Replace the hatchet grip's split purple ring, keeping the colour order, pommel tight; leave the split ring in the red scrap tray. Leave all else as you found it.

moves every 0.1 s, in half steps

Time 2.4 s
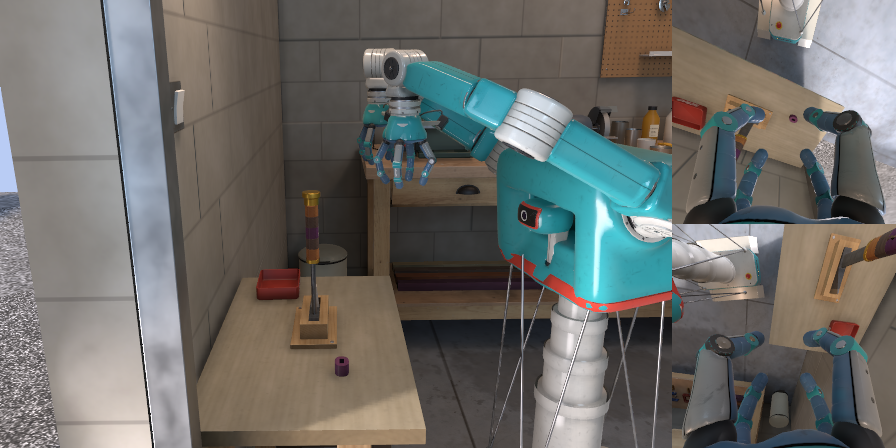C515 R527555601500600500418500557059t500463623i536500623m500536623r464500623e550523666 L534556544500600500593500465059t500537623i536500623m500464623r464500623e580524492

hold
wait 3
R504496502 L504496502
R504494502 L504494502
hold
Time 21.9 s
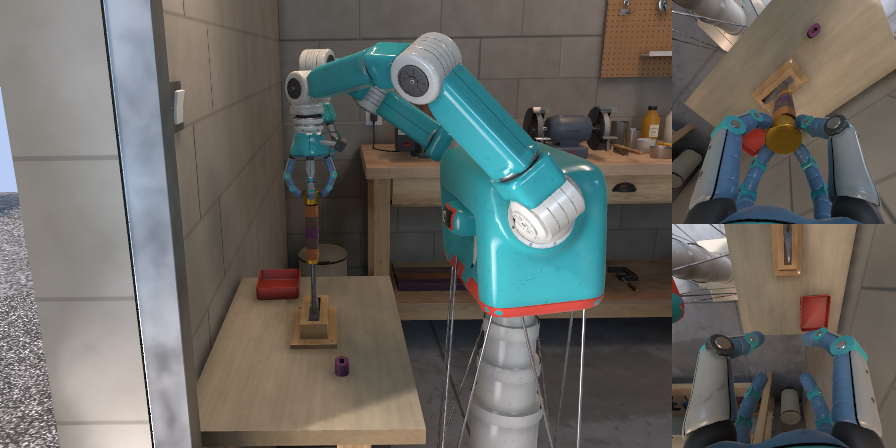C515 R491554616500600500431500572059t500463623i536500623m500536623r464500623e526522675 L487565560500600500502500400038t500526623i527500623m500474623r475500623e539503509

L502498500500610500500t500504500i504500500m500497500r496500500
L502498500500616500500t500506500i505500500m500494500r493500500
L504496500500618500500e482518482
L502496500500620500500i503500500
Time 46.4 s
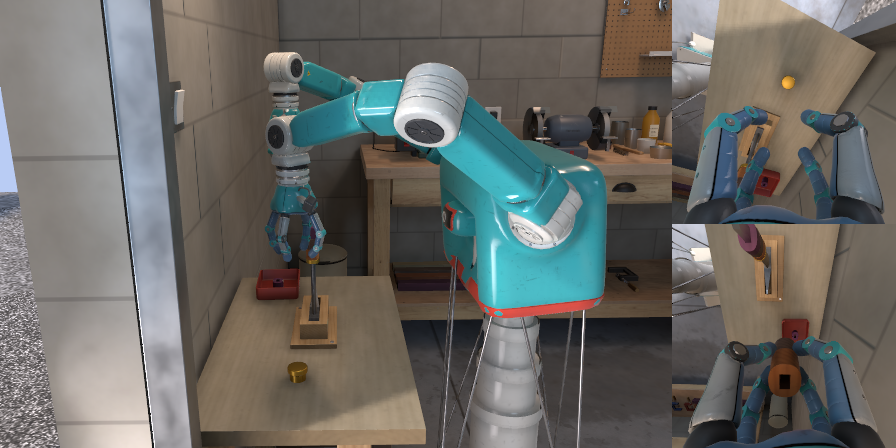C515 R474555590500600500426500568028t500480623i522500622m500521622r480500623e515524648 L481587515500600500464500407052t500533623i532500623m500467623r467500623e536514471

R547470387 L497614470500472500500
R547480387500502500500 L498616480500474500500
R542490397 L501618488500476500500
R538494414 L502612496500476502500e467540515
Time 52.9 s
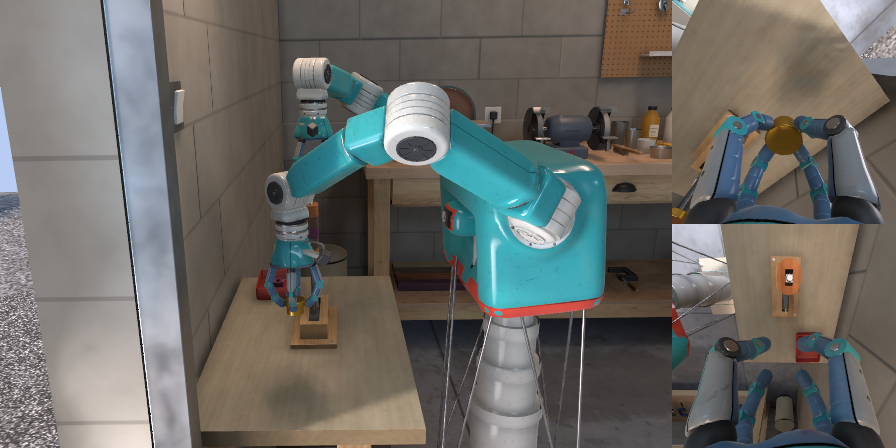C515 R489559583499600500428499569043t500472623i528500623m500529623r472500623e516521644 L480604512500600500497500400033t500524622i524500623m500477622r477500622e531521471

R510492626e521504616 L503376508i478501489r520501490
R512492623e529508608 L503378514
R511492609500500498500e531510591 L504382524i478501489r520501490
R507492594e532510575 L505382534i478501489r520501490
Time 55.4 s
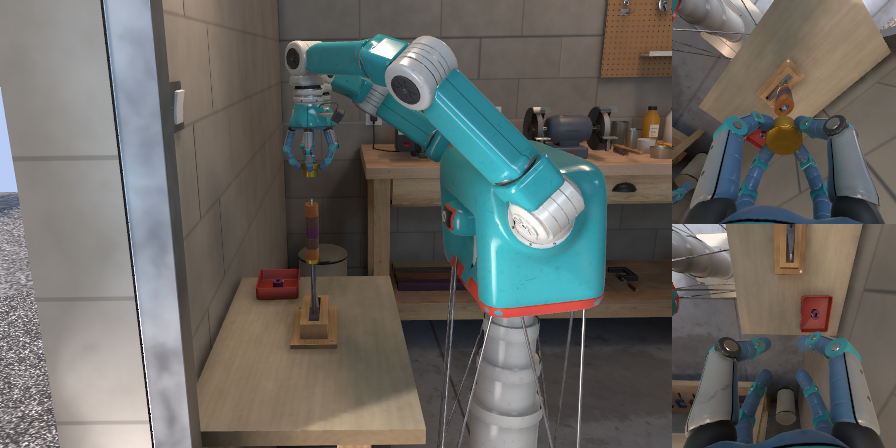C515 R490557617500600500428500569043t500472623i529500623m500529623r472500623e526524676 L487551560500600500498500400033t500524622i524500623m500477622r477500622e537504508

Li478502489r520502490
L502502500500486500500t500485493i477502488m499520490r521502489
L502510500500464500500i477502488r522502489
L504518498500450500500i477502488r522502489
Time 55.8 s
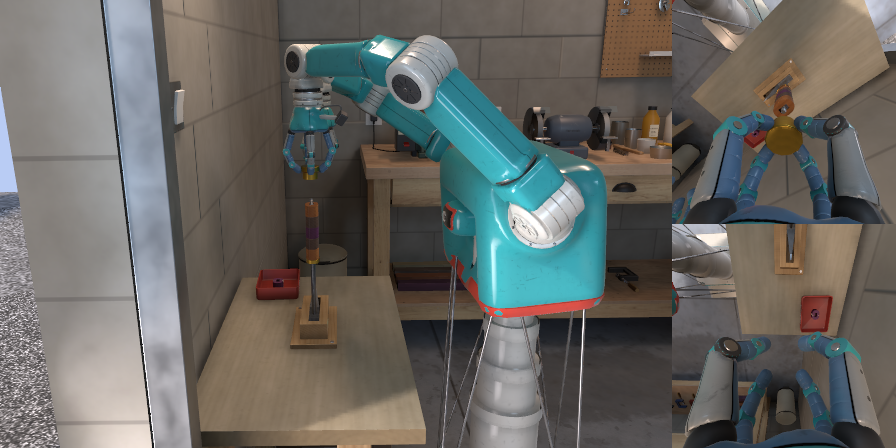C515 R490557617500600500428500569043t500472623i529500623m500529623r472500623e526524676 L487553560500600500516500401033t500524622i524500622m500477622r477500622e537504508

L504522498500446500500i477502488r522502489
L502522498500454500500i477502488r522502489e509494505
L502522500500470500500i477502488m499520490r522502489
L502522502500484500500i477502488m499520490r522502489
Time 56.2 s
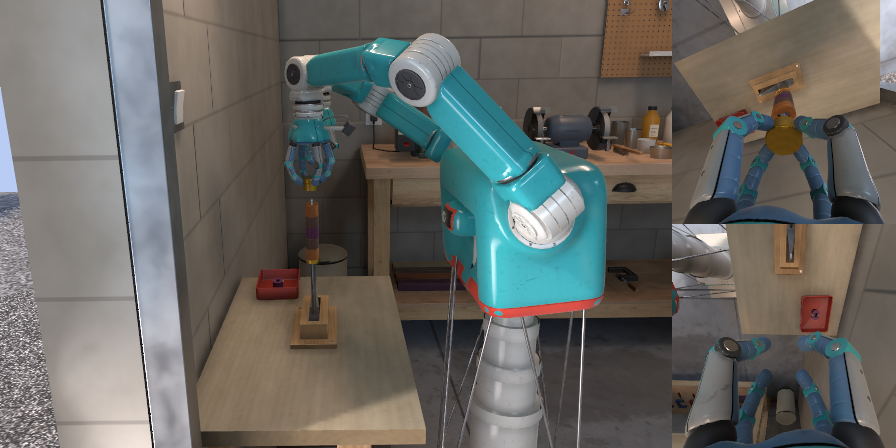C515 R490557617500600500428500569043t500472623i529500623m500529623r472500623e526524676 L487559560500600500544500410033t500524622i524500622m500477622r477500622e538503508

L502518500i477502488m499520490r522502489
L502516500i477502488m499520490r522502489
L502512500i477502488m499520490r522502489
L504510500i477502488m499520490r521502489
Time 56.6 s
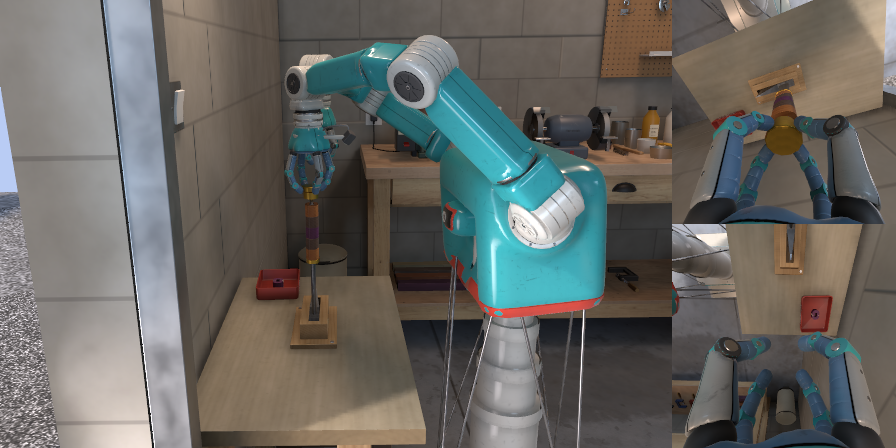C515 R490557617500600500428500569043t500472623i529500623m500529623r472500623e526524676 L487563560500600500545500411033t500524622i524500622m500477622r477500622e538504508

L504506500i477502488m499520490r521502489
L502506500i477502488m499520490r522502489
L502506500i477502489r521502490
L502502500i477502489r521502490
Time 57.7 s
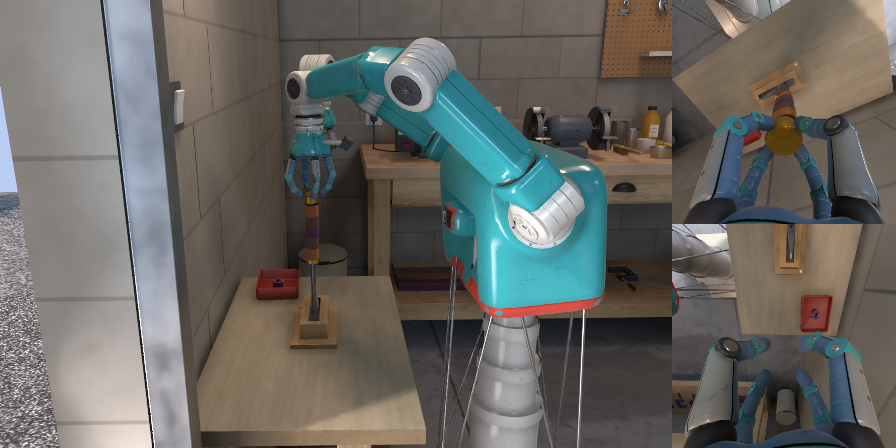C515 R491557617500600500428500569043t500472623i529500623m500529623r472500623e526524676 L487565560500600500521500402033t500524622i524500622m500477622r477500622e536505506

L502500498500616500500i477502489m499520491r521502490
L502502498500618500500i477502489m499520491r521502490
L502502498500620500500i477502489m499520491r522502490
L502502498500620500500i477502489m499520491r522502490
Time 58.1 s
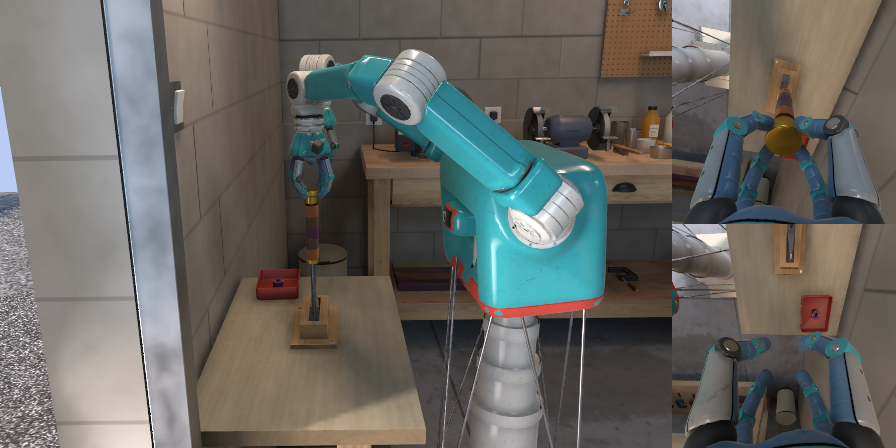C515 R491557617500600500428500569043t500472623i529500623m500529623r472500623e526524676 L487565560500600500437500422033t500523622i524500622m500477622r477500622e531510502

L502502500500618500500i477502488m499520490r522502489e483522488
L502502500500618500500i477502488m499520490r522502489
L502502498500618498500i477502488m499520490r522502489
L500502498500618498500i477502489m499520491r522502490
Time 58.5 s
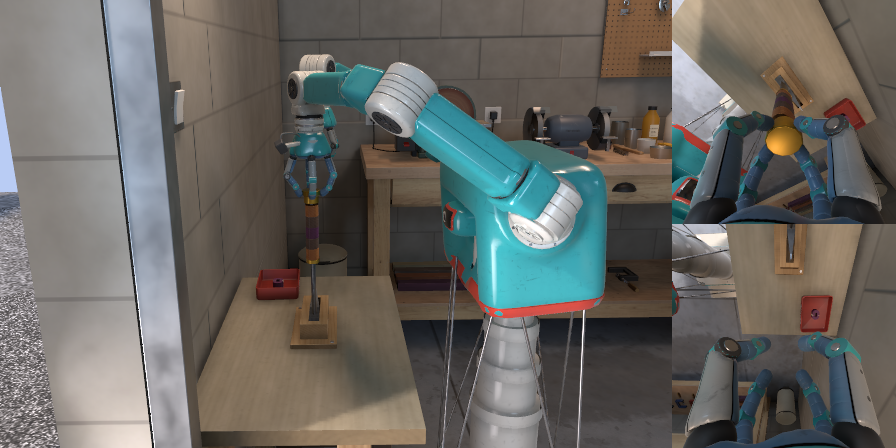C515 R491557617500600500428500569043t500472623i529500623m500529623r472500623e526524676 L487565560500600500400500500033t500524622i523500622m500477622r477500622e527515499

L500502500500620500500i477502489m499520491r522502490
L502502500500620500500i477502489m499520491r522502490e487520493
L502502500500620500500i477502489m499520491r522502490
L502502500500620500500i477502489m499520491r522503490
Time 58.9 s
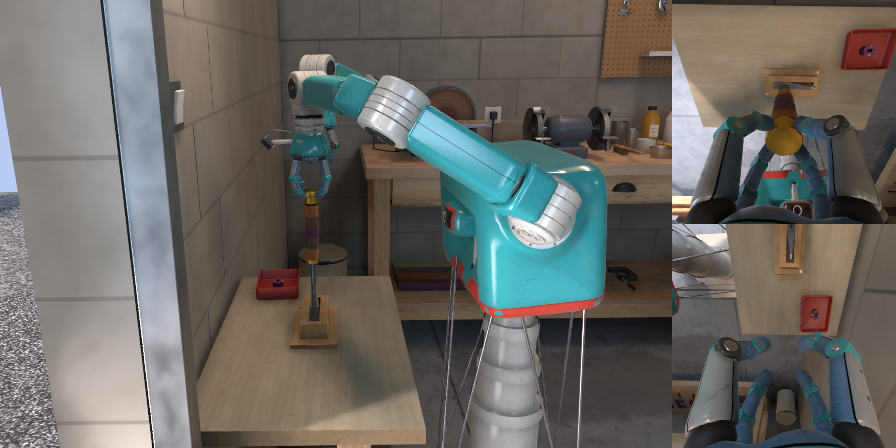C515 R491557617500600500428500569043t500472623i529500623m500529623r472500623e526524676 L487565560500600500437500578033t500523622i524500622m500477622r477500622e524520498

L500502500500620498500i477502488m499520490r522503489
L500502500500620498500i477503488m499520490r522503489
L502502500500618500500i477503488m499520490r522503489
L502502500500620500500i477503489m499520491r522503490e490518497
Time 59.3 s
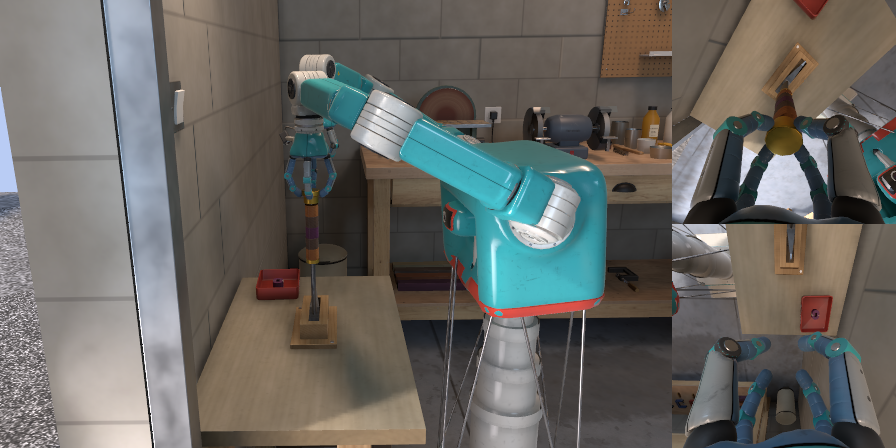C515 R491557617500600500428500569043t500472623i529500623m500529623r472500623e526524676 L487566559500600500521500598033t500524622i523500622m500477622r477500622e521525497

L502502500500620500500i477503489m499520491r522503490
L502504500500620500500i477503489m499520491r522503490
L500504500500620498500i477503489m499520491r522503490
L500502500500618498500i477503489m499520491r522503490
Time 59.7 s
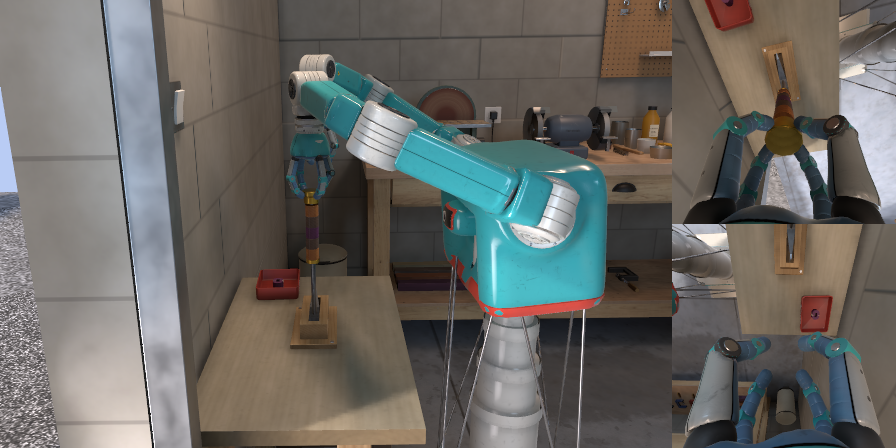C515 R491557617500600500428500569043t500472623i529500623m500529623r472500623e526524676 L487566559500600500589500545033t500524622i524500622m500477622r477500622e519529496

L502502500500620500500i477503489m499520491r522503490
L502504500500620500500t500492497i488501495m499511496r512501495e498504500
L502504500500618500500t500501500i499500500m500501500r501500500e502492502
L502504500500566500500t500502500i501500500m500499500r499500500
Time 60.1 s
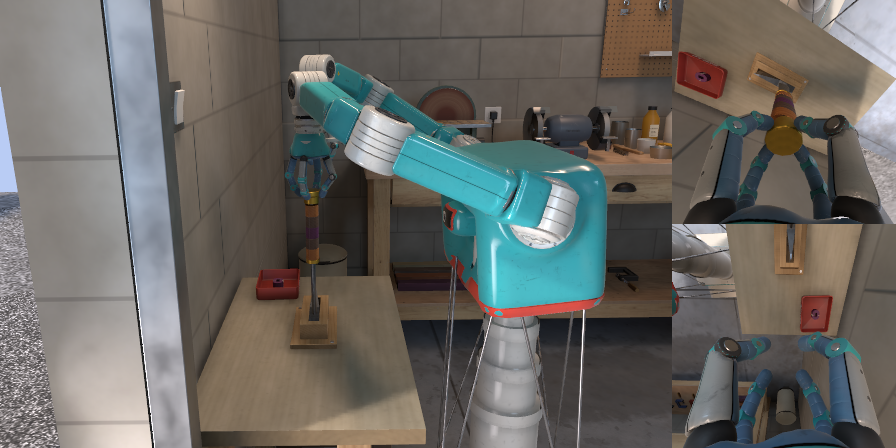C515 R491557617500600500428500569043t500472623i529500623m500529623r472500623e526524676 L487566560500600501591500458034t500524622i524500622m500476622r477500622e519530496

L502504500498472500500t500503500i502500500m500497500r497500500
L502502500498406500500t500503500i503500500m500497500r496500500
L502498502500384500500t500506500i506500500m500494500r493500500
L502496500500382502500i506500500m500494500r493500500
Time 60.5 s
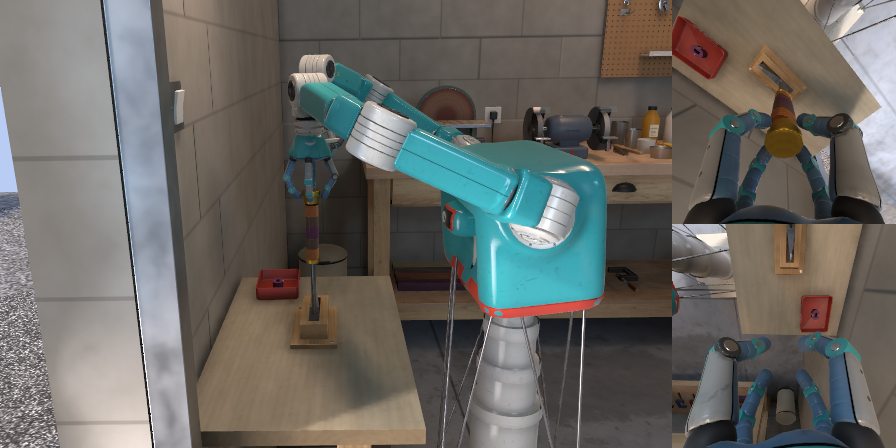C515 R490557617500600500428500569043t500472623i529500623m500529623r472500623e526524676 L487566560500600500600500507042t500528622i528500623m500473622r472500623e520528497

L502496500500382502500
L502496500500380502500e512476501
L502496500500382500500t500501501m500498501
L502496502500382500500
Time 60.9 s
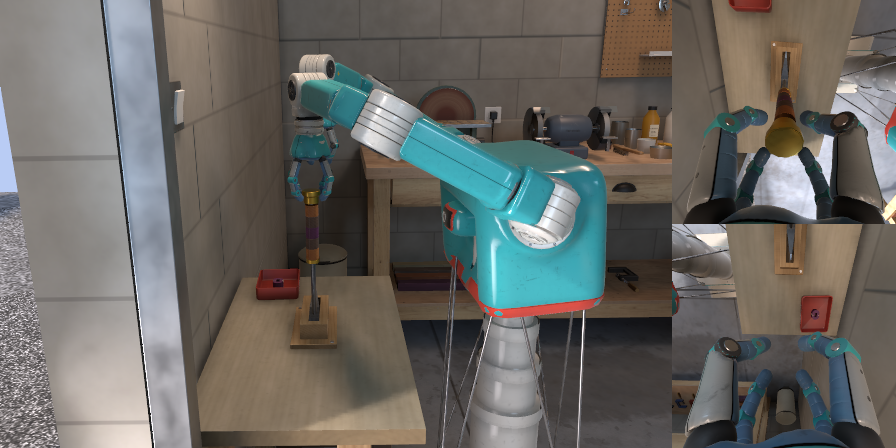C515 R490557617500600500428500569043t500472623i529500623m500529623r472500623e526524676 L487566559500600499558500582050t500532622i532500623m500468623r467500623e522524497

L502496500500380502500
L502496500500382502500e514476503
L502496500500382500500
L502496500500382500500
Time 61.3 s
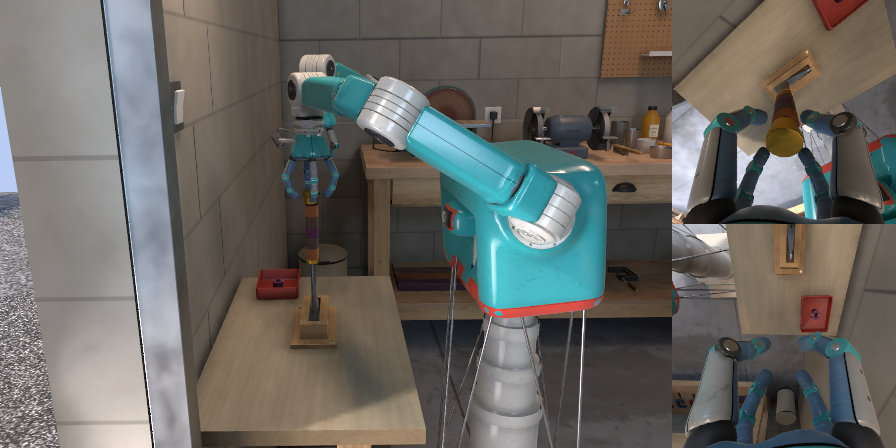C515 R491557617500600500428500569043t500472623i529500623m500529623r472500623e526524676 L487566559500600500472500596052t500533623i532500623m500467623r467500623e525519498

L502496502500382502500
L502496500500384502500
L502496500500382500500
L502496500500382500500
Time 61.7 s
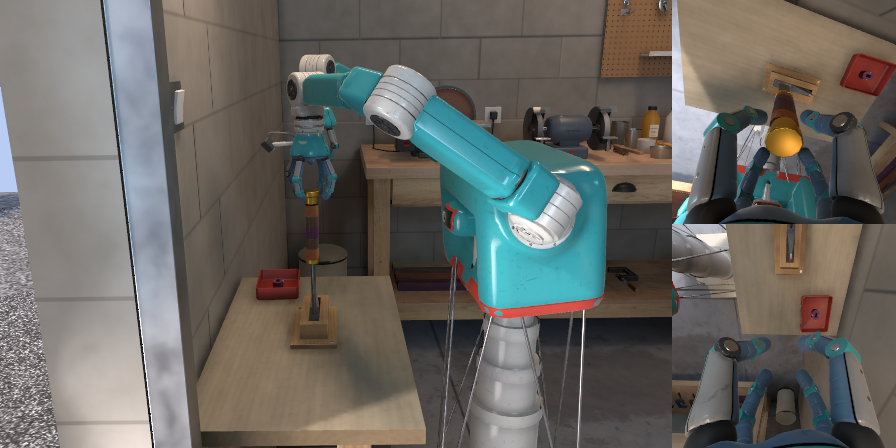C515 R491557617500600500428500569043t500472623i529500623m500529623r472500623e526524676 L487566560500600500407500537052t500533623i532500623m500467623r467500623e528515499

L502496502500384500500
L504496500500382500500
L502496500498382500500
L502496500498380500500e522474520
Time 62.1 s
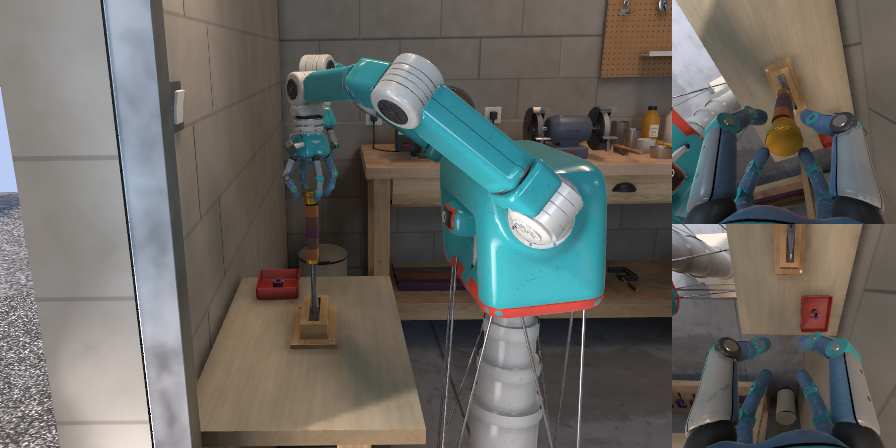C515 R490557617500600500428500569043t500472623i529500623m500529623r472500623e526524676 L487566559501600500412501452052t500533623i532500623m500467623r467500623e531511502

L502498502500382502500
L504496500500382502500t500495500i492500501m500509500r507500501
L502496500500382500500i490500501m500511500r511500501
L502496500500382500500t500495500i493500500m500506500r510500500
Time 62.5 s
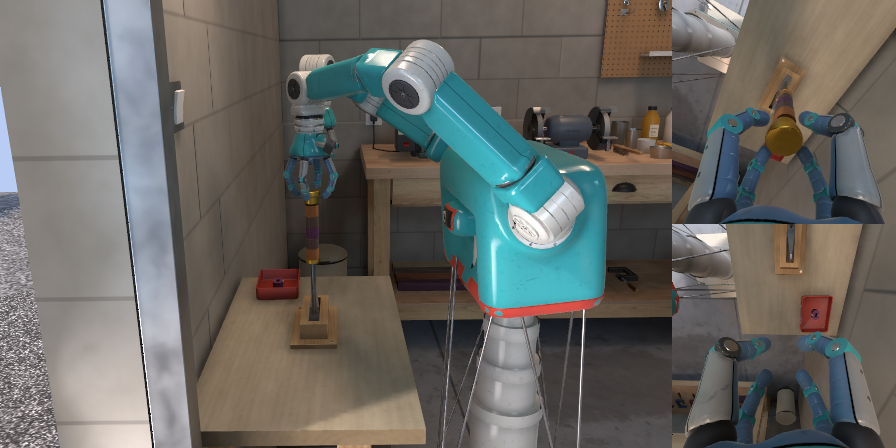C515 R491557617500600500428500569043t500472623i529500623m500529623r472500623e526524676 L487566560500600500483500402044t500529623i528500624m500472624r471500624e536505506

L502496500500382500500t500495500i494500500m500506500r506500500
L502496500500408500500t500495500i498500500m500501500r502500500
L502496500500456500500t500498499i494500498m500505498r506500498
Lt500492497i485500494m500514494r515500494
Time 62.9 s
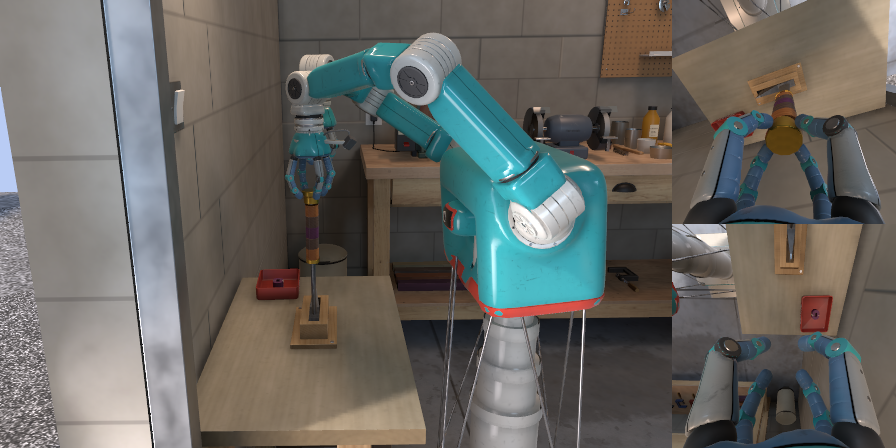C515 R491557617500600500428500569043t500472623i529500623m500529623r472500623e526524676 L487565560500600500545500411037t500525624i525500624m500475624r475500624e539502510

L502498500t500487494i478500489m500522490r523500489
Lt500487494i478500489m500522490r523500489
L502496500500528500500t500487494i477500489m500522490r523500489
L502496500500574500500
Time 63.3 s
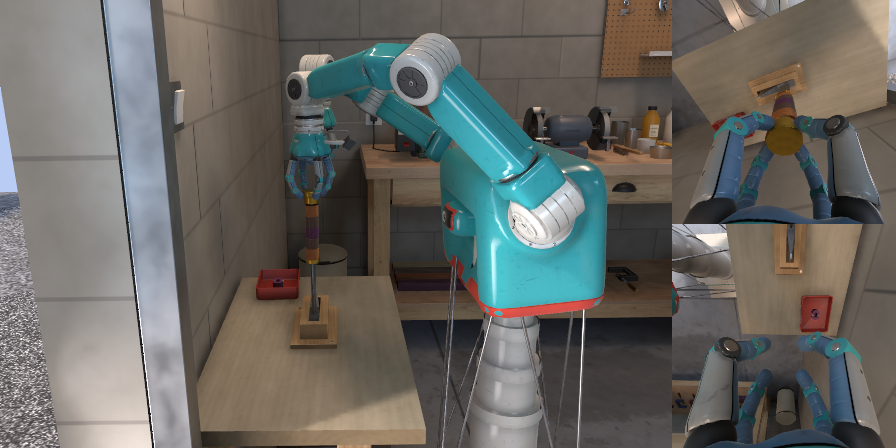C515 R490557617500600500428500569043t500472623i529500623m500529623r472500623e526524676 L487566560500600500538500407034t500524622i524500623m500477623r476500623e538503509

L502496500500606500500t500486494i477500489m500522489r524500488e484514481
L502496500500616500500
L502496500500618500500
L502496500500618500500
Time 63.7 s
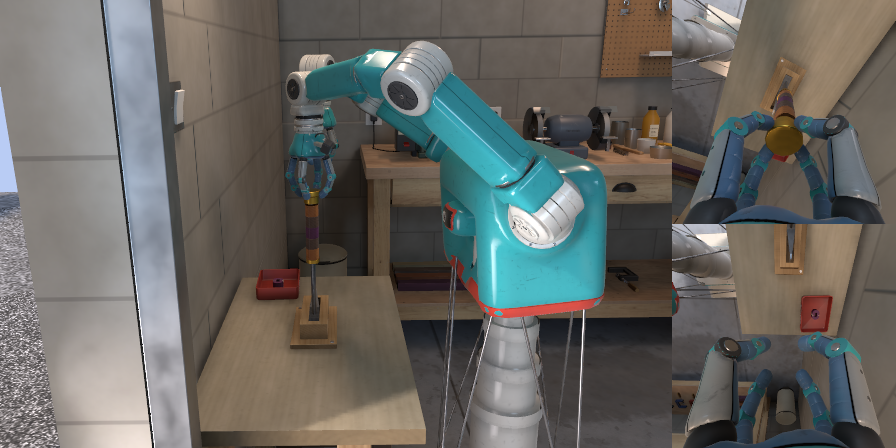C515 R490557617500600500428500569043t500472623i529500623m500529623r472500623e526524676 L487566560500600500457500410034t500524622i524500623m500477623r477500623e534507505

L502496500500620500500
L502496500500618500500
L502496500500618500500
L502496500500618500500e485520489
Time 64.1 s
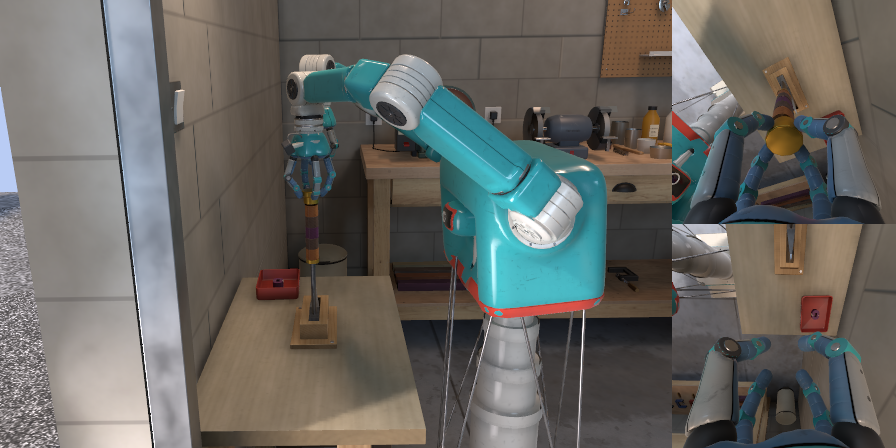C515 R490557617500600500428500569043t500472623i529500623m500529623r472500623e526524676 L487566560500600500402500478033t500524622i524500623m500477623r477500623e529512501

L502496500500618500500
L502496500500620500500
L502496500500618500500
L502496500500618500500
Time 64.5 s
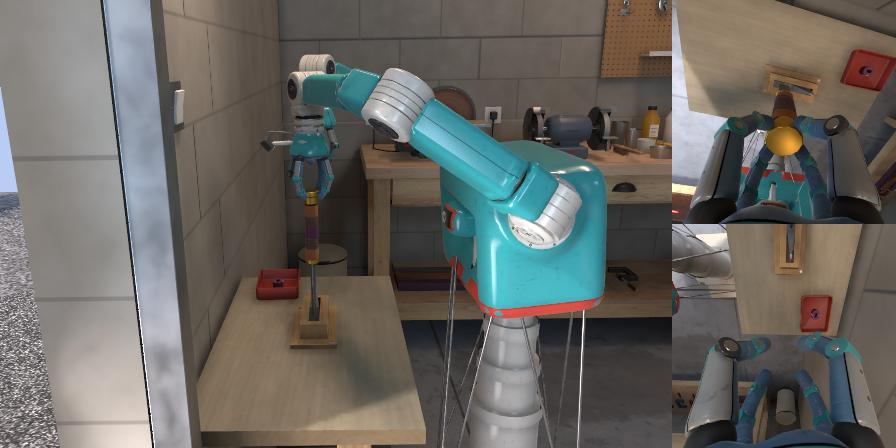C515 R490557617500600500428500569043t500472623i529500623m500529623r472500623e526524676 L487566560500600500422500562033t500524622i524500623m500477623r477500623e526517499

L502496500500618498500e487518495
L502498500500618498500
L502498502500620500500
L504496502500620500500
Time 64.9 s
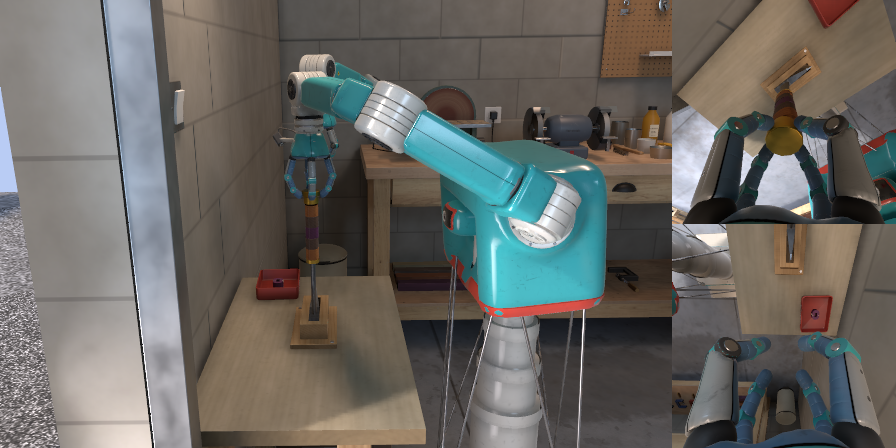C515 R491557617500600500428500569043t500472623i529500623m500529623r472500623e526524676 L487566560500600500499500600033t500524622i523500623m500477623r477500623e523522497

L502496502500618500500
L502498502500618500500
L504498500500620498500e492516499
L502496500500618498500
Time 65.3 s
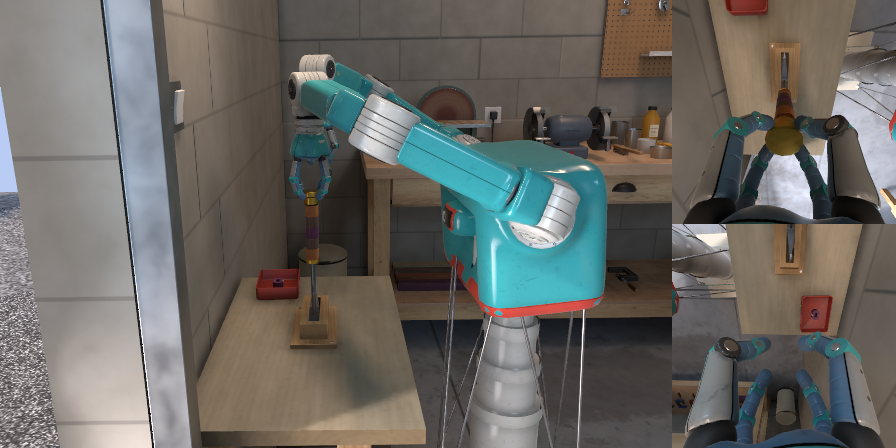C515 R490557617500600500428500569043t500472623i529500623m500529623r472500623e526524676 L487566560500600500578500563033t500524622i523500623m500477623r477500623e521526497

L502498502500618500500
L502498500500620500500
L502496500500620498500t500493497i488500495m500512495r513500495
L502498500500618498500t500501500i499500500m500501500r500500501
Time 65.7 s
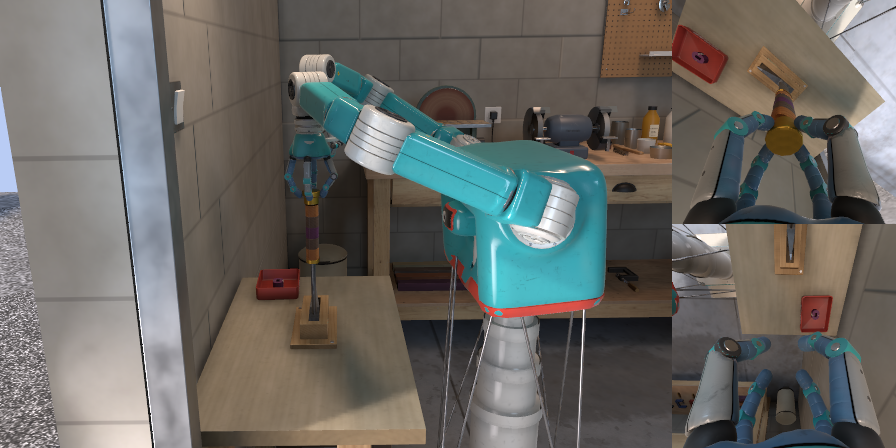C515 R490557617500600500428500569043t500472623i529500623m500529623r472500623e526524676 L487566560500600500598500479034t500524622i524500623m500477623r476500623e519531497

L502498500500564500500t500502500i501500500m500499500r499500500
L504498500500472500500t500503500i502500500m500497500r497500500e504490500
L502498500500406500500t500503500i503500500m500497500r497500499
L502496500500382502500t500506500i508500500m500492500r492500499
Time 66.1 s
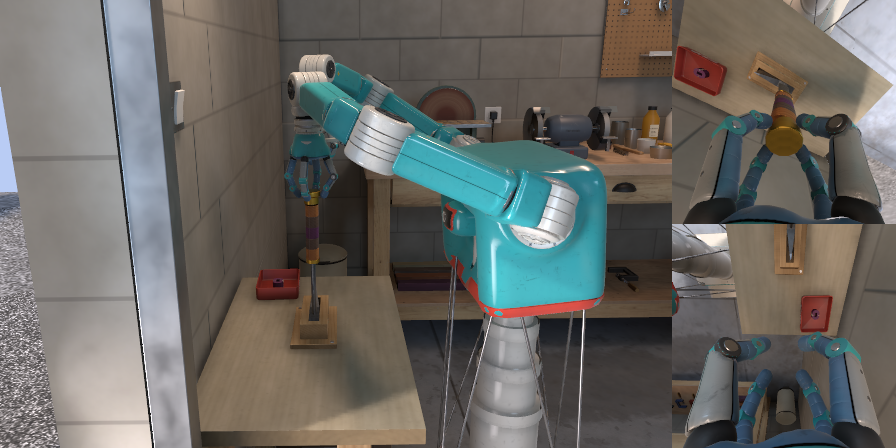C515 R490557617500600500428500569043t500472623i529500623m500529623r472500623e526524676 L487566560500600500599500484040t500527623i526500623m500474623r473500624e519530497

L502496500500382502500
L502496500500380500500i505500500m500495500r495500500
L502498500500380500500
L502498500500382500500e512476503
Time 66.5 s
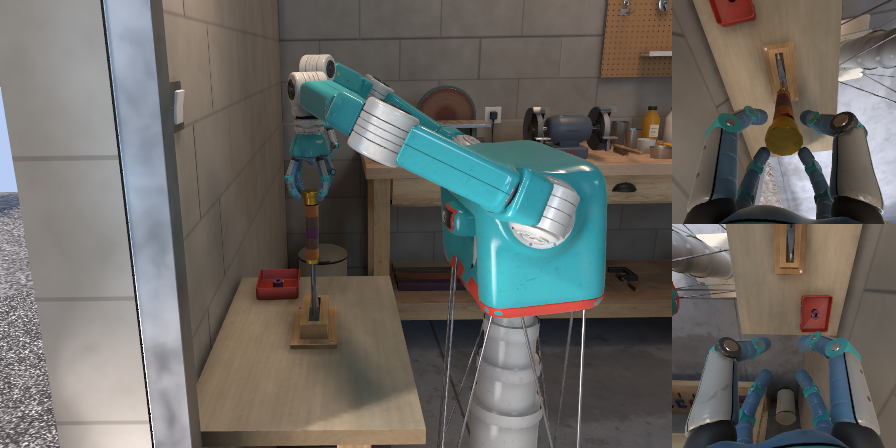C515 R490557617500600500428500569043t500472623i529500623m500529623r472500623e526524676 L487566560500600500574500567051t500532623i533500623m500468623r467500623e521526497

L502496500500382500500
L502496500500382502500
L502496500500382502500
L502496500500382500500
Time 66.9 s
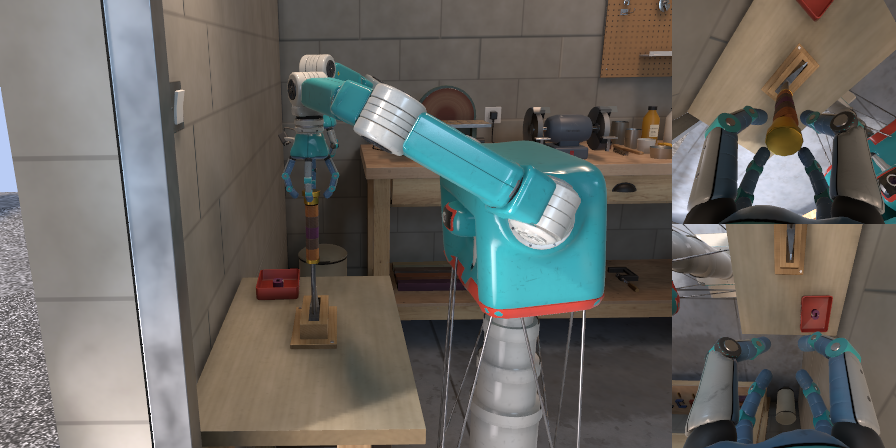C515 R490557617500600500428500569043t500472623i529500623m500529623r472500623e526524676 L487566560500600500494500600051t500532623i533500623m500468623r467500623e523522497

L502496500500382500500
L502498500498380500500e515474509
L502498500498380500500
L502496502500382502500
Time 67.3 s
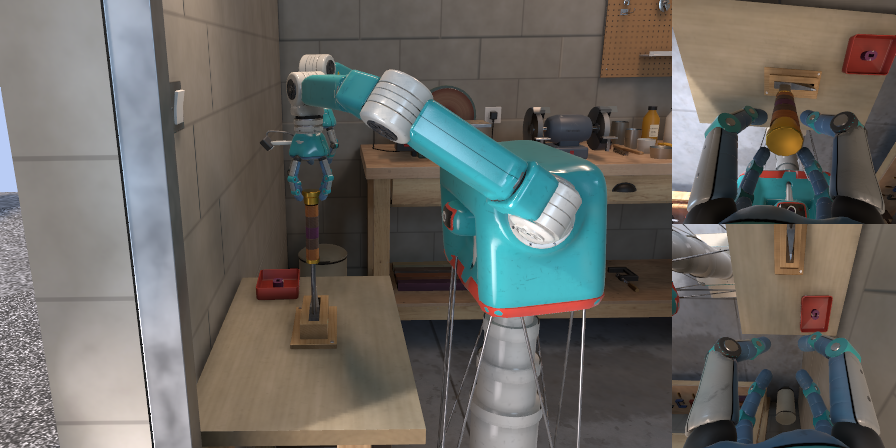C515 R491557617500600500428500569043t500472623i529500623m500529623r472500623e526524676 L487566560500600500418501557051t500532623i533500623m500467623r467500623e526516499

L502498500500384502500
L502496500500382500500
L502496500500382500500e521474514
L502496500500382500500
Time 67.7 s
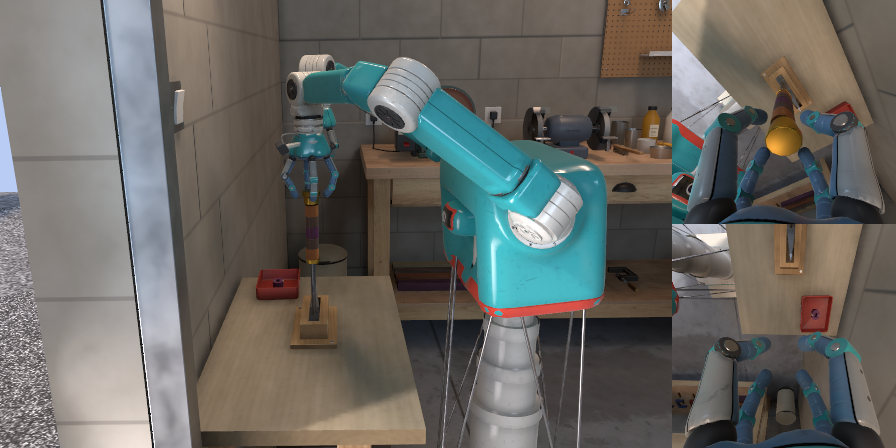C515 R490557617500600500428500569043t500472623i529500623m500529623r472500623e526524676 L487566560500600500404500472051t500532623i533500623m500467623r467500623e530512501

L504496500500382500500
L502498500500382500500
L502498502498382500500t500493501i494500500m500505500r508500500
L502496502498382500500t500490501r510500500
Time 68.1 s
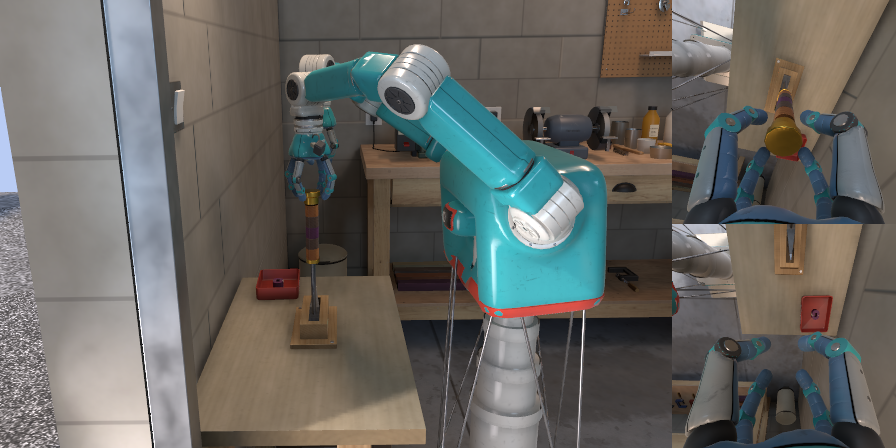C515 R490557617500600500428500569043t500472623i529500623m500529623r472500623e526524676 L487566560501600500461500408050t500531623i532500623m500468623r468500623e534507505

L502496500500382502500t500493500m500505500r505500500
L502496500500382502500t500495500i494500500m500505500r505500500e527476526
L502496500500408500500t500499500i494500500m500505500r503500500
L502496502500456500500i497500500m500503500r501500500
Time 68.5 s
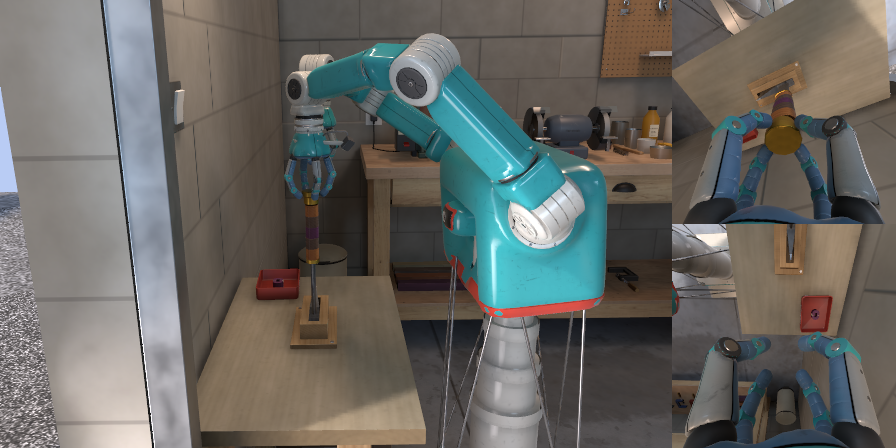C515 R491557617500600500428500569043t500472623i529500623m500529623r472500623e526524676 L487566560500600500541500409037t500525624i526500624m500474623r475500623e539503510

Lt500492496i491500496m500509496r509500496
L502498500t500486494i484500492m500516493r517500492
Lt500486494i482500492m500517493r518500492
L502496500500528500500m500516493
